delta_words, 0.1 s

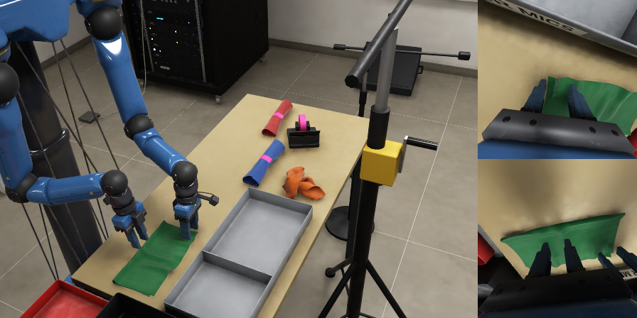R -371 1098 1057, 16 98 -8, 47 0 88, 28. L -226 1142 1134, -4 99 -10, -36 -10 -93, 44. Base. Camera 1165, -4 60 80, 100 6 0

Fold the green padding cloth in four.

R right 1 L right 1 down 1 away 3 tipaway 0 B500500500
